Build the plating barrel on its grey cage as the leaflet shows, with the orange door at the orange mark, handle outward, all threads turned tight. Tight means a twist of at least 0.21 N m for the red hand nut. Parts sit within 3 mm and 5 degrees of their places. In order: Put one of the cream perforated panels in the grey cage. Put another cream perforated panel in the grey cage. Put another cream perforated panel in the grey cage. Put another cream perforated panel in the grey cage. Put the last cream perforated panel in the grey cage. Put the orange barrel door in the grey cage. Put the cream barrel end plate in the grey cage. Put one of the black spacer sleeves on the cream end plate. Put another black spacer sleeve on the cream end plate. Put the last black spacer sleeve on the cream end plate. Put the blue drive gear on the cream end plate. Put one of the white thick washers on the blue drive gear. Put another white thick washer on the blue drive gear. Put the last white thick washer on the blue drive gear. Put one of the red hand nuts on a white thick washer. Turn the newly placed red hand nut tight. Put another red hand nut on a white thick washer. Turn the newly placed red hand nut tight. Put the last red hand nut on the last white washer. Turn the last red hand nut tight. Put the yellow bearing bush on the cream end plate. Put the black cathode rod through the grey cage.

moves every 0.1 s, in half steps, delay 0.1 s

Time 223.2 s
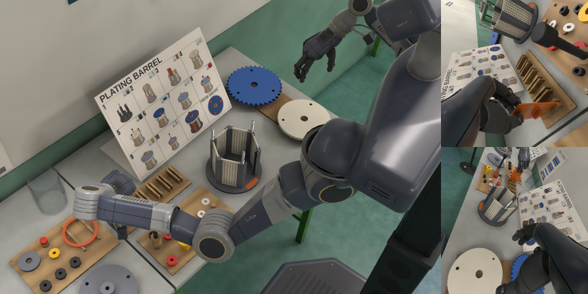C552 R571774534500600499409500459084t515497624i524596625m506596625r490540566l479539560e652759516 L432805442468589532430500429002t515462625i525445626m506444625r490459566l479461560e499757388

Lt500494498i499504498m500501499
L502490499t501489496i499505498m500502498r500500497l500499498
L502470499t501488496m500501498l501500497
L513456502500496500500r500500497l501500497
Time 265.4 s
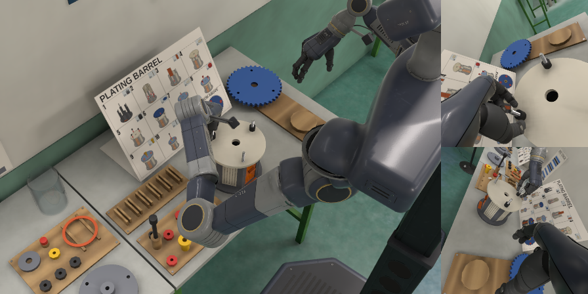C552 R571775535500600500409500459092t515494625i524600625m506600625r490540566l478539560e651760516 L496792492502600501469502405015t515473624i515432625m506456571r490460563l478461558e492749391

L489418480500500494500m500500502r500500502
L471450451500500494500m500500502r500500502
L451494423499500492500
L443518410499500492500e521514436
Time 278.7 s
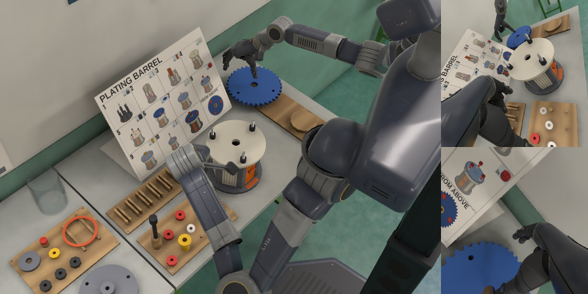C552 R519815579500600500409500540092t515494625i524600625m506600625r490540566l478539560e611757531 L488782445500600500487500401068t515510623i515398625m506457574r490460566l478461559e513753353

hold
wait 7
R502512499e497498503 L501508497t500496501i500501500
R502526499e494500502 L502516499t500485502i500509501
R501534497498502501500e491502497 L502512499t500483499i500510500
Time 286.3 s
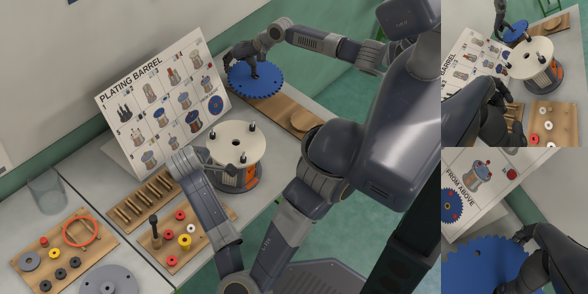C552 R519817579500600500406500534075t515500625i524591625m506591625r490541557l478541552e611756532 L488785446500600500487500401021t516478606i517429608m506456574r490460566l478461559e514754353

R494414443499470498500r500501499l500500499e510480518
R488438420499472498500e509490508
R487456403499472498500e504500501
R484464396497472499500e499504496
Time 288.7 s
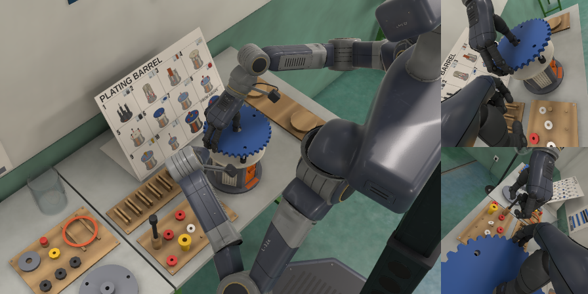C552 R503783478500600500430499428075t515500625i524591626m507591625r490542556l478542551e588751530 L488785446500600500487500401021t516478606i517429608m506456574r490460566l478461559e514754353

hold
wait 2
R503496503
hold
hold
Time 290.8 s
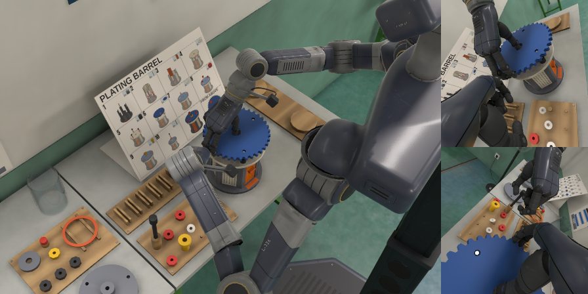C552 R503787478501600501430501428075t515500625i524591626m507591625r490542556l478542551e588752529 L488785446500600500487500401021t516478606i517429608m506456574r490460566l478461559e514754353

R503522501
R503514501
hold
hold
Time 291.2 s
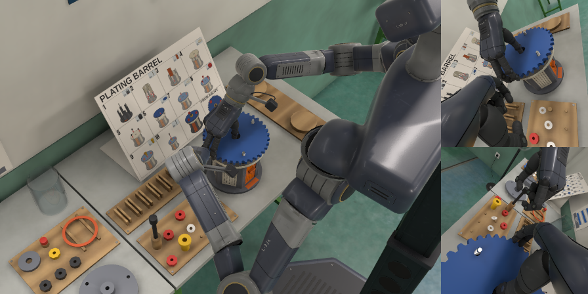C552 R503792478501600501430501428075t515500625i524591626m507591625r490542556l478542551e589754527 L488785446500600500487500401021t516478606i517429608m506456574r490460566l478461559e514754353

hold
R504498499t500516500i499492500m500492499
Rt499500500i500499500m500499500
Rt500499500i500502500m500502500
R503498501t500498500i500503500m500503500
Rt500498500i500504500m500504500
Rt500496500i500506500m500506500r500499502l500499501
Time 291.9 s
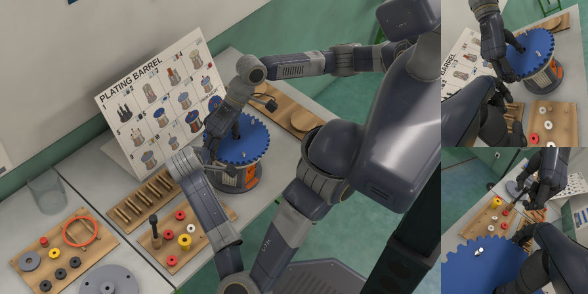C552 R503792478501600501430501428080t515497624i524593625m507593625r490542556l478542551e589754527 L488785446500600500487500401021t516478606i517429608m506456574r490460566l478461559e514754353

Rr500497503l501497503
Rt500499500r500499506l500499504
R502488499497502499500t500501500r500499504l501499503 L502508499
R502468499497502497500i499500500r500500503l501500506 L502526499
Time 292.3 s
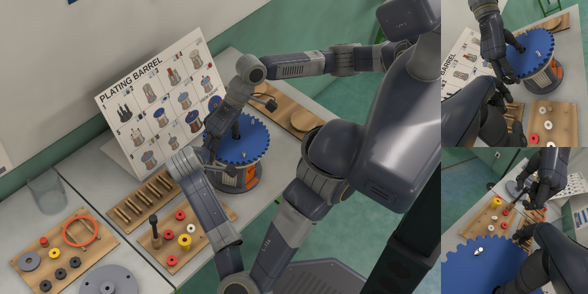C552 R503792478501600501430501428090t515494624i524599625m507598625r490540559l478540553e589754527 L488785446500600500487500401021t516478606i517429608m506456574r490460566l478461559e514754353

R503450501491506492500r500500502e485476513 L503550501
R501440504485514486500r500500502 L504572501
R504448513480520484500r500500502 L502584499
R510468524477522482500r500500502 L502590499
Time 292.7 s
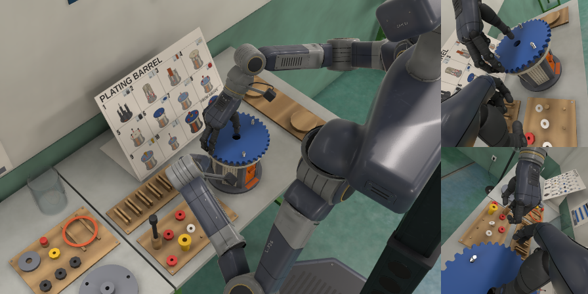C552 R503782478507600494426501433089t515495624i524599625m507598625r490540563l479539559e586750529 L488795446500600500487500401021t516478606i517429608m506456574r490460566l478461559e518758354

R515488539475522483500r500500502 L503590501e525522511
R518502549475522483500r500500502 L504586501e518518511
R522510554473522484500 L504570499
R525514555473522484500 L502548499
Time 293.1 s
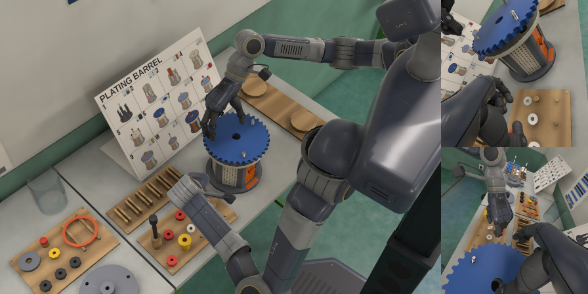C552 R506778485517595474416500446089t515495624i524599625m507598625r490540565l479540559e590752531 L488815446500600500487500401021t516478606i517429608m506456574r490460566l478461559e524763356

R523514556474522485500 L502528499
R524514553473522488500
R524514553473522490500 L502500499
R524516553473522490500e530512496
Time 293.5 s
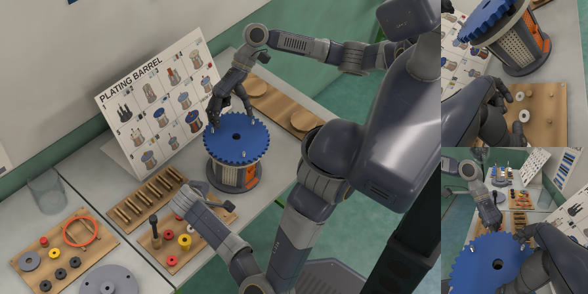C552 R510781495521587455409501459089t515495624i524599625m507598625r490540566l479540559e599756530 L488823446500600500487500401021t516478606i517429608m506456574r490460566l478461559e526765358

R524516553472522490500e528510497
R526516553470522493500
R526514553471522495500
R526514553471522495500
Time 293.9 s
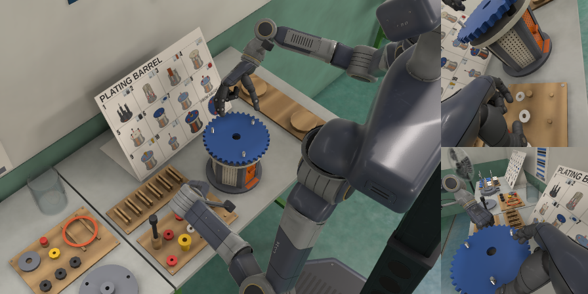C552 R515784507516571432403500477089t515495624i524599625m507598625r490540566l479540559e606760528 L488823446500600500487500401021t516478606i517429608m506456574r490460566l478461559e526765358

R525518549471520495500
R520524542472520497500
R516536530470522499500
R511552515470522499500
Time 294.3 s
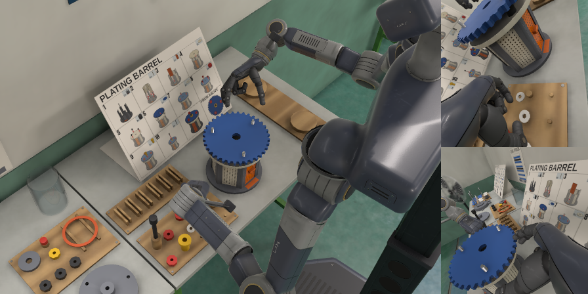C552 R520788517506553416400500493089t515495624i524599625m507598625r490540566l479540559e610763525 L488823446500600500487500401021t516478606i517429608m506456574r490460566l478461559e526765358

R508562504470522499500
R506564498471522501500
R504564499472522503500
R504560499474520504500
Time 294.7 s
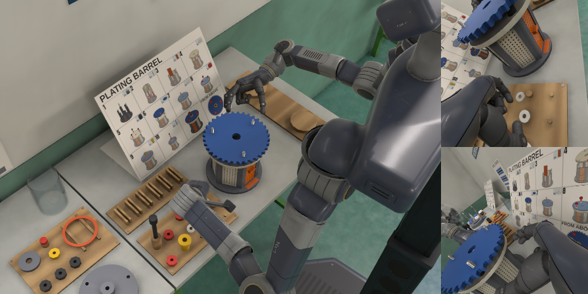C552 R521799519490532406401500510089t515495624i524599625m507598625r490540566l479540559e610768519 L488823446500600500487500401021t516478606i517429608m506456574r490460566l478461559e526765358

R504550499478516505500
R506538498484512503500
R504522499492508501500
R504508499496504501500
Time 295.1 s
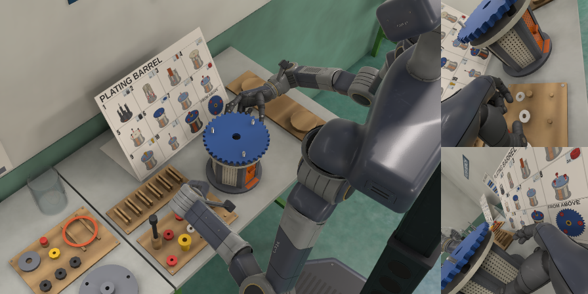C552 R521810519478515404403500523089t515495624i524599625m507598625r490540566l479540559e606769515 L488823446500600500487500401021t516478606i517429608m506456574r490460566l478461559e526765358

hold
hold
R501498497502500499500
hold
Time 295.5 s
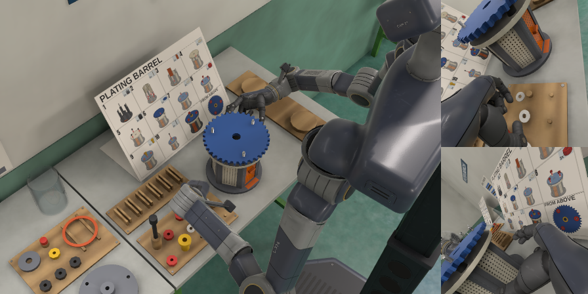C552 R521811519476513404403500524089t515495624i524599625m507598625r490540566l479540559e606769515 L488823446500600500487500401021t516478606i517429608m506456574r490460566l478461559e526765358

R502498499
L502508499
L501522497
L501530497
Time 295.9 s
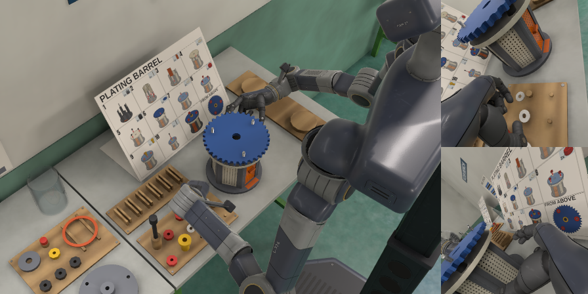C552 R521811519476514404403500524089t515495624i524599625m507598625r490540566l479540559e606770515 L488823446500600500487500401021t516478606i517429608m506456574r490460566l478461559e526765358

L502526499
L502520499t501496501i500505500
L502518499
L502514499t501496500i501505500
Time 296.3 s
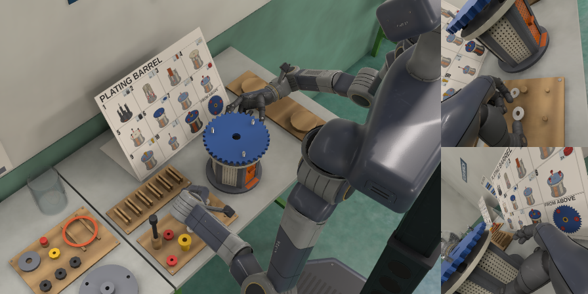C552 R521811519476514404403500524089t515495624i524599625m507598625r490540566l479540559e606770515 L488829446500600500487500401020t516477606i517429608m506456574r490460566l478461559e527766359

Lt500497500i500505500
Li500505500
Lt500498500i500505500
Lt501497500i501505500
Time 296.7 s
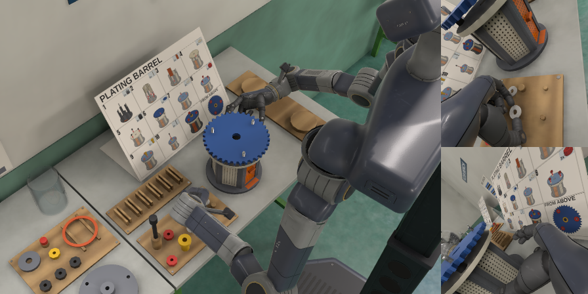C552 R521811519476514404403500524089t515495624i524599625m507598625r490540566l479540559e606769515 L488831446500600500487500401012t517473607i518436608m506456574r490460566l478461559e527766360

Lt501497500i501505500
L502494499t500500499i500502499
L501486497t500497498i501504497m500500498r500500498l501500499
L501476497m500500497r500500497l501500497
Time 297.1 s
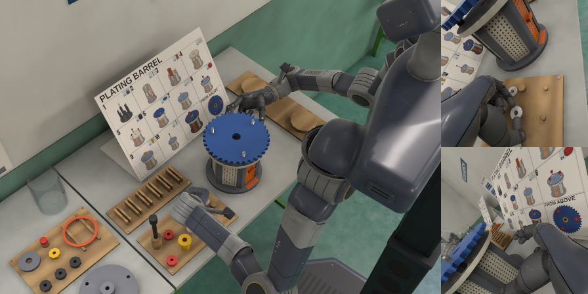C552 R521811519476514404403500524089t515495624i524599625m507598625r490540566l479540559e606769515 L488831446500600500487500401009t518472607i518439609m506456574r490460566l478461559e527766360

L502470499t500495498i501505498m500500497
L502454499m500500497r500500497
L501430497m500500497r500500497l500500498
L502408499t499497498m500500497l500500498
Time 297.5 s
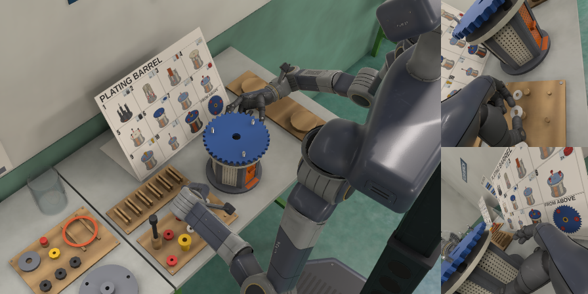C552 R521811519476514404403500524089t515495624i524599625m507598625r490540566l479540559e606770515 L488825446500600500487500401009t518471607i518438608m506456571r490460563l479461557e527765358

L505396503m500500497r500500497l500499498e465472484
L511396513
L523402530m500500497r500499498l500499498
L536418551
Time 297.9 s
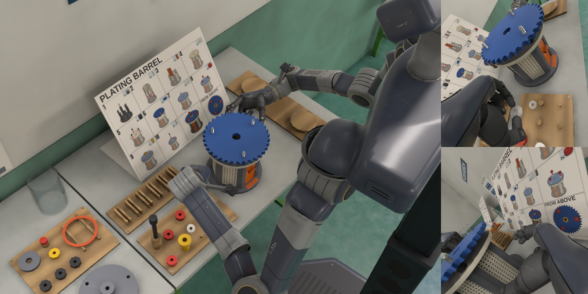C552 R521811519476514404403500524089t515495624i524599625m507598625r490540566l479540559e606770515 L489802447500600500487500401008t518470607i518438609m506456567r490460559l479460554e520760355

L549440572
L557462584m500499499r499499499l500499499
L563476589
L564480590e454498578
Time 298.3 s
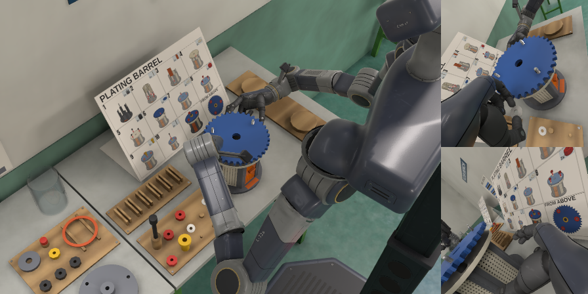C552 R521811519476514404403500524089t515495624i524599625m507598625r490540566l479540559e606770515 L497789459500600500487500401008t518470607i518438609m506456565r490459558l478459553e510759364

L563482589e456492584
L561482589
L561482589
L561486587
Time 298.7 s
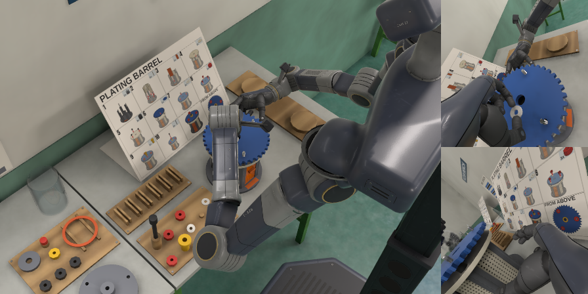C552 R521811519476514404403500524089t515495624i524599625m507598625r490540566l479540559e606769515 L512785481500600499487499401009t518470607i518438609m506455564r490458558l478458552e500757383

L559494584
L546506563e495490567
L523524532
L507528508
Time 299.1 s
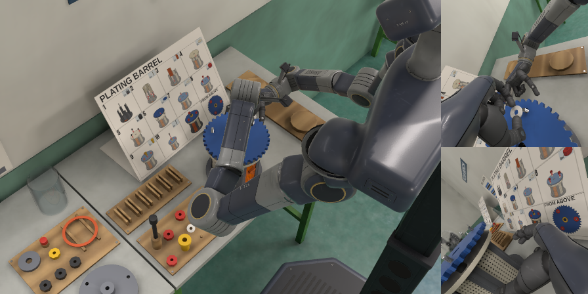C552 R521811519476514404403500524089t515495624i524599625m507598625r490540566l479540559e606769515 L524783499500600499487499401009t518470607i518438609m506455564r490458558l478458552e497755402

L501514497
hold
L501500497
hold
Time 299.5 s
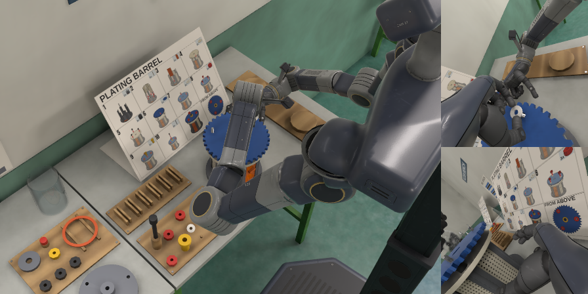C552 R521811519476514404403500524089t515495624i524599625m507598625r490540566l479540559e606769515 L524787500500600500487500401009t518470607i518438609m506455564r490458558l478458552e499756403

hold
L499502498501500496500
L497504497499500490500
L497504497499500490500
